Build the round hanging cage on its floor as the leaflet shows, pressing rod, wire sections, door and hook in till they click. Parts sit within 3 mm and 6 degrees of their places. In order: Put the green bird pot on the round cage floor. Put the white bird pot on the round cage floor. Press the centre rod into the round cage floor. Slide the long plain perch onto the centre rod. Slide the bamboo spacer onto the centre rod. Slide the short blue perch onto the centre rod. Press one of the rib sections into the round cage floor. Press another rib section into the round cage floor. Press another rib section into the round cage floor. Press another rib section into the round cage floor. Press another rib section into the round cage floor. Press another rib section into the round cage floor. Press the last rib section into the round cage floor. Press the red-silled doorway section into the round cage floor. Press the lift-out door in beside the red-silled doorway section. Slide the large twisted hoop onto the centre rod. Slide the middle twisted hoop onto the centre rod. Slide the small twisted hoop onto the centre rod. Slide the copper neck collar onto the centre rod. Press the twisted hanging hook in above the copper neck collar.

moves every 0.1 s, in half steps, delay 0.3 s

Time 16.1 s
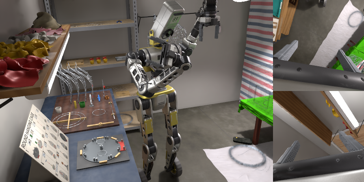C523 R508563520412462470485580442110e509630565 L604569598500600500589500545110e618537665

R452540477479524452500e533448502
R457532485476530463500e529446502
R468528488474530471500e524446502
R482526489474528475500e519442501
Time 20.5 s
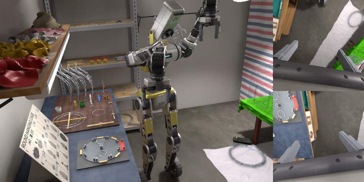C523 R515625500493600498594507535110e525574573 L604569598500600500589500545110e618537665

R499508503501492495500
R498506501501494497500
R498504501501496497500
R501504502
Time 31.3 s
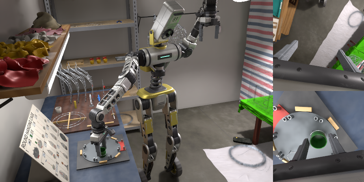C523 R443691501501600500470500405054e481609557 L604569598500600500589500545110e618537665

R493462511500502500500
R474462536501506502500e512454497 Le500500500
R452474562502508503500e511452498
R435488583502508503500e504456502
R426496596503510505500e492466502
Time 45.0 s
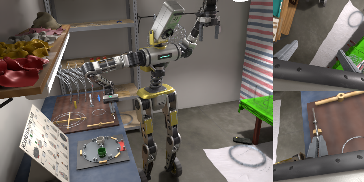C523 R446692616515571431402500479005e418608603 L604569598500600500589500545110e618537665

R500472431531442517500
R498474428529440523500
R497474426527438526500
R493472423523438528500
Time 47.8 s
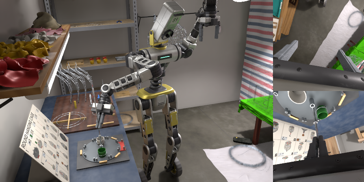C523 R439661513479571433595500470005e518600563 L604569598500600500589500545110e618537665

R501504502
R502508503501500502500
R502514503
R501516502
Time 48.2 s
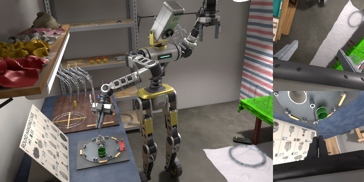C523 R439661513479571433595500470005e518600563 L604569598500600500589500545110e618537665

R500522500
R498526501
R501528502502500499500
R500522500
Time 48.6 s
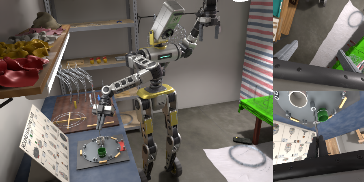C523 R440664513478571433595501470005e519602563 L604569598500600500589500545110e618537665

R500512500
hold
hold
R501508502
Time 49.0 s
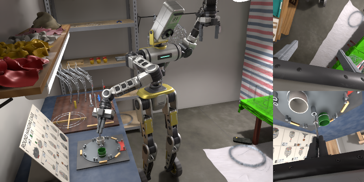C523 R440670513478571433595501470005e518606563 L604569598500600500589500545110e618537665

R501518502502500499500
R502528503
R499536503506500499500e495512499
R501536502e495510499
Re495510499
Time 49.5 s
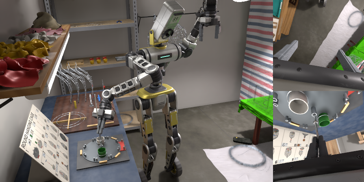C523 R440670513478571433595501470005e518607563 L604569598500600500589500545110e618537665

hold
hold
R501528502
R501518502503498498500
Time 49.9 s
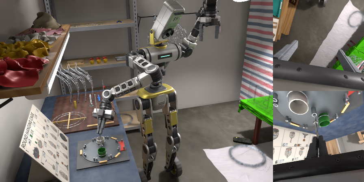C523 R440670513478571433595501469005e518607563 L604569599500600500589500545110e618537665

R500510500
R500502500502500499525
R499500503
hold
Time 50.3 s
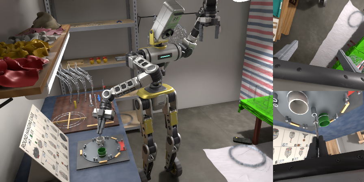C523 R440670513478571433595500470005e518606563 L604569598500600500589500545110e618537665

hold
R501496502
R505484513
R510470529
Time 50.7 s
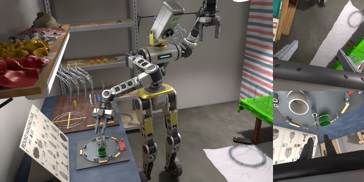C523 R440670514478571433595500470030e518606563 L604569598500600500589500545110e618537665

R514458540
R515456547e523464512
R512462553503502498500
R505474557510508497494
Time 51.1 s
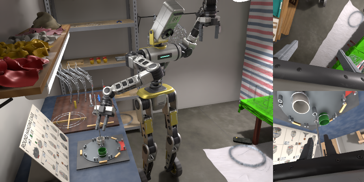C523 R441665518478571433595500470030e520604564 L604569598500600500589500545110e618537665

R485500562523520492500
R463526568535532485500
R449542571543540478500
R445548573546544471500
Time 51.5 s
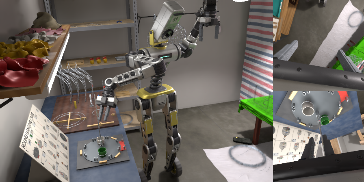C523 R443658530477575438594500465024e524597566 L604569598500600500589500545110e618537665

R446548575546546467500
R449548575544546463500
R451546574540544461500
R451546572535544457500
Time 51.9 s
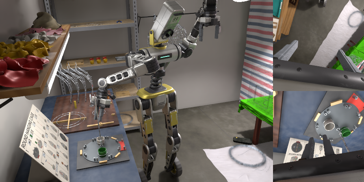C523 R432667545479594472579499439024e514593562 L604569598500600500589500545110e618537665

R455544570531546454500
R456540569526546453500
R460536562520542454500
R464530553516538459500
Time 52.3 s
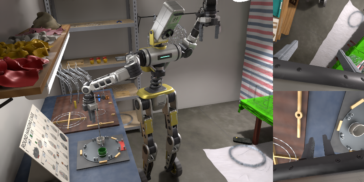C523 R421677561506600503554499416024e490597556 L604569598500600500589500545110e618537665

R473520537510528469500
R482512522505516481500
R493506508502506492500
hold
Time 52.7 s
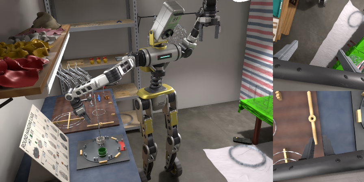C523 R413685574540591511526500403024e460605561 L604569598500600500589500545110e618537665

hold
hold
R509516504500502500500e500498500
R519532510
R524540509
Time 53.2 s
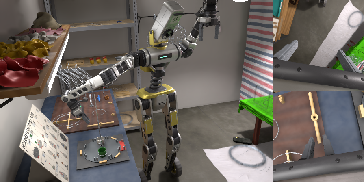C523 R412686575546588510521500402024e452607565 L604569598500600500589500545110e618537665

R523540508
R515528503
R507512500
R503504501
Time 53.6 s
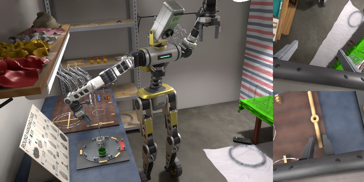C523 R415691577546588510520500402024e452608565 L604569598500600500589500545110e618537665

hold
R502506499500500500476
hold
hold
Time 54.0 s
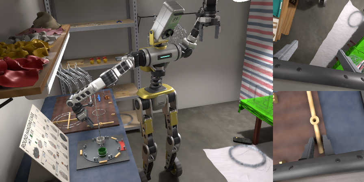C523 R417695577546588510520500402024e453609564 L604569598500600500589500545110e618537665

hold
hold
hold
R502482496500496500500
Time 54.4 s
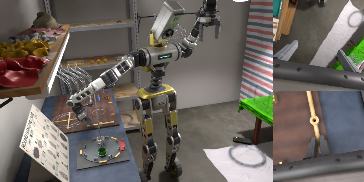C523 R417695577546588510520500402010e453609564 L604569598500600500589500545110e618537665

R508456491500488500500
R520426475500466500500
R532406459500444500500
R538398450500434500500e582450474
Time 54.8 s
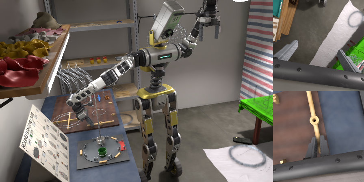C523 R417692577545588511523500403010e454609564 L604569598500600500589500545110e618537665

R538396446502430499500e584446482
R535394445502426499500
R535394445502426499500
R536394442502426499500
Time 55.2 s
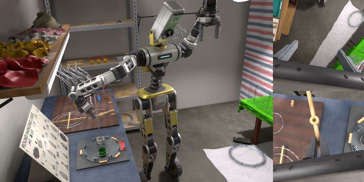C523 R424672568537589527560500420010e469600558 L604569598500600500589500545110e618537665

R535394441500426500500
R535394441500428500500e564450514
R533398442502428499500e555450519
R529412446502428499500e549458521
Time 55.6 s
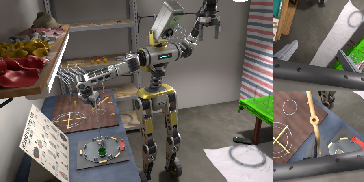C523 R432649555517588544593500464010e487590557 L604569598500600500589500545110e618537665

R523428452500428500500e549466521
R518448460500426500500e549472521
R515462466500426500500e548474523
R513470467500426500500
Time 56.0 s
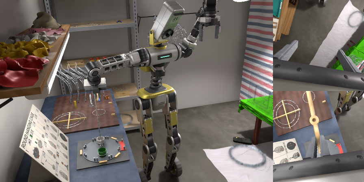C523 R439628543492588546598500518010e500580561 L604569598500600500589500545110e618537665

R512470465500426500500
R514470464500426500500e546488524
R516470463500426500500e544488525
R516468463500426500500e537476532
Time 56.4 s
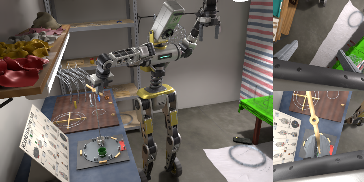C523 R442620535468588534574500568010e510574566 L604569598500600500589500545110e618537665

R519468464500426500500e531466538
R519470464500426500500e522462538
R519474464500430500500e514460536
R515492473500448500500e508472526
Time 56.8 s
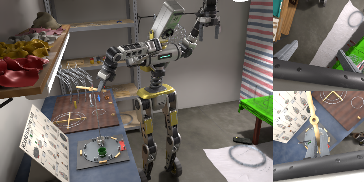C523 R445613527455588512526500596010e519570572 L604569598500600500589500545110e618537665

R510512485500470500500e505488513
R503514494500486500500
R501506497
hold
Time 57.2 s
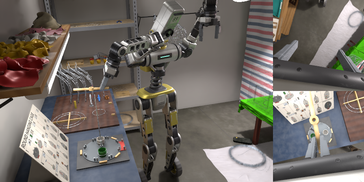C523 R449610521454588491482500598010e523562579 L604569598500600500589500545110e618537665

R500500500
R502498499
R509498492501500495500
R519498485503498489500
R515502487503498489500
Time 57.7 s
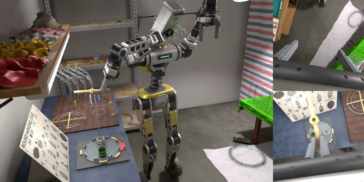C523 R449611520454588490478500598010e523562579 L604569598500600500589500545110e618537665

R509510492
R505520497501500497500
R503528501
R500544500
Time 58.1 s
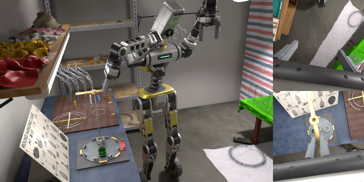C523 R452611518460591491478500597010e521561578 L604569598500600500589500545110e618537665

R500560500
R500574500e506520490
R500580500
R500584500
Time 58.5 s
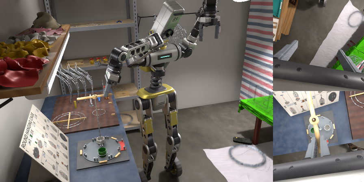C523 R453619518461592491478500597010e521564577 L604569598500600500589500545110e618537665

R500586500
R500586500
R500584500
R500584500e494532481
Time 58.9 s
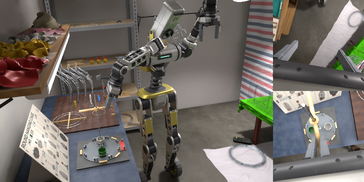C523 R453637518461591491478500597010e523569574 L604569598500600500589500545110e618537665

R500584500
R500586500
R500586500
R500582500
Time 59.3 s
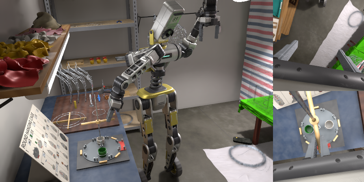C523 R453655518461591491478500597010e522577570 L604569598500600500589500545110e618537665

R500576500
R500558500
R502538499
R500518500
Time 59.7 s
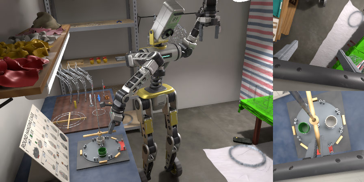C523 R452674518460591491478500597010e521587566 L604569598500600500589500545110e618537665

hold
hold
hold
R500500500500500500516
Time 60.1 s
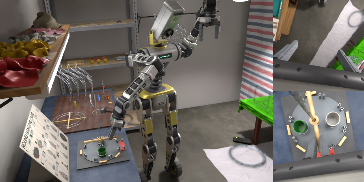C523 R452681518460591491478500597010e520593564 L604569598500600500589500545110e618537665

hold
hold
hold
R505488501
R515470503e510472510
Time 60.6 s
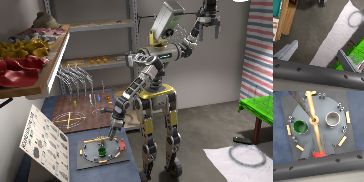C523 R452681518461591491478500597026e520593564 L604569598500600500589500545110e618537665

R527456507e522466518
R539454512
R527462526501506502508
R499476547500514504500
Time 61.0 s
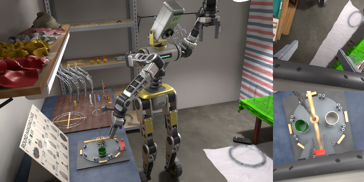C523 R455677518461591491478500597026e521591565 L604569598500600500589500545110e618537665

R466490570499524505500
R438502589500534507500
R422508598501538509500e484504488
R420510601502540511500e477504483
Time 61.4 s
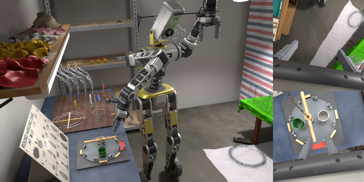C523 R457670526458591493484500599034e528586571 L604569598500600500589500545110e618537665

R420508601502540511500
R420508601502538511500
R421508603503538510500
R421508603503540510500
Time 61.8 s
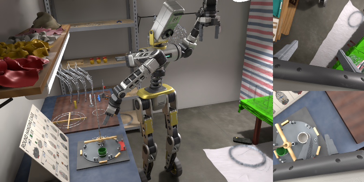C523 R441671547452588507513500599034e525586569 L604569598500600500589500545110e618537665

R421508603503540510500
R423508602505538509500
R423508602508538509500e418534473
R424508601508538509500e412540479
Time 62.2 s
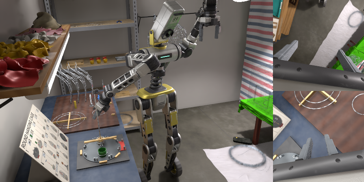C523 R424673570450584523542500591034e515590563 L604569598500600500589500545110e618537665

R424508601507538508500
R425508603507538508500
R425508603507540508500
R427506602508540507500
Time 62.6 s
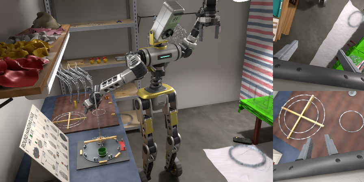C523 R407675592454579541566500575034e497597557 L604569598500600500589500545110e618537665

R426506600507538505500
R428508599507538505500
R431508597509536504500
R436508590509534504500
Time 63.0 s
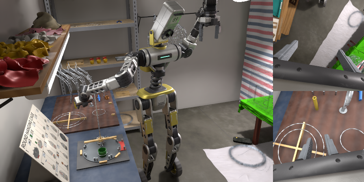C523 R391677615465574557585500552034e475609557 L604569598500600500589500545110e618537665

R449504571506528503500
R467502547504518502500
R483502523501508502500e470498520
R493500508
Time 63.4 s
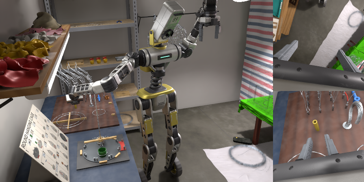C523 R376678635481569569596500527034e452620567 L604569598500600500589500545110e618537665

R498500501500500500500
hold
hold
R500514516
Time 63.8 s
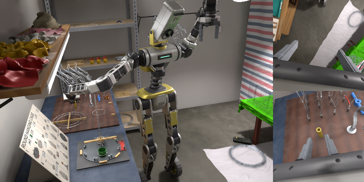C523 R372678640484568571598500521034e444621572 L604569598500600500589500545110e618537665

R499528535
R495534544
R493536541
R494526526
R496514514
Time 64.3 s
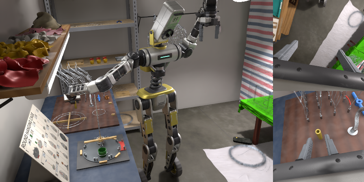C523 R372681644484568571598500521034e442622574 L604569598500600500589500545110e618537665

R499506505
R499502503
hold
hold
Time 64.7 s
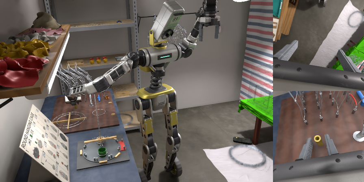C523 R371687650484568571598500521034e439623578 L604569598500600500589500545110e618537665

R500500500500500500477
hold
hold
hold
